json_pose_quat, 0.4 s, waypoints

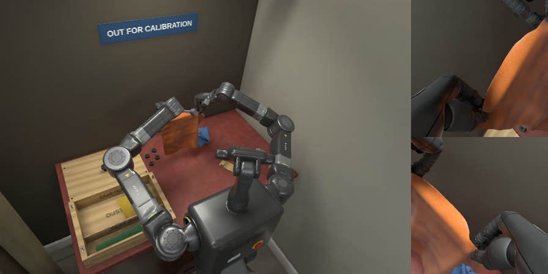R 593 -191 1170, 12 8 -99, 95 29 13, 0, tips 14 39 125, 25 52 126, 7 53 126, -10 43 56, -22 41 51. L 595 4 1179, 22 19 -96, -93 33 -15, 0, tips 16 -41 125, 25 -51 126, 5 -48 126, -10 -43 56, -22 -42 51. Base. Camera -318 369 2026, 59 -41 -69, -49 -87 9
{"right": {"position": [0.593, -0.191, 1.170], "rotation": [0.022, 0.591, 0.804, 0.068], "gripper": 0.000, "thumb": [0.014, 0.039, 0.125], "index": [0.025, 0.052, 0.126], "middle": [0.007, 0.053, 0.126], "ring": [-0.010, 0.043, 0.056], "little": [-0.022, 0.041, 0.051]}, "left": {"position": [0.595, 0.004, 1.179], "rotation": [0.148, -0.577, 0.803, 0.013], "gripper": 0.000, "thumb": [0.016, -0.041, 0.125], "index": [0.025, -0.051, 0.126], "middle": [0.005, -0.048, 0.126], "ring": [-0.010, -0.043, 0.056], "little": [-0.022, -0.042, 0.051]}, "base": [0.000, 0.000, 0.000]}

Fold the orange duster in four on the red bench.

{"right": {"position": [0.582, -0.191, 1.164], "rotation": [-0.028, 0.595, 0.796, 0.104], "thumb": [0.016, 0.058, 0.119], "index": [0.021, 0.042, 0.122], "middle": [0.006, 0.045, 0.122], "little": [-0.021, 0.041, 0.051]}, "left": {"position": [0.585, -0.002, 1.197], "rotation": [0.148, -0.574, 0.806, 0.014], "thumb": [0.016, -0.059, 0.119], "index": [0.021, -0.043, 0.123], "middle": [0.005, -0.040, 0.121], "ring": [-0.011, -0.043, 0.056], "little": [-0.021, -0.042, 0.051]}}
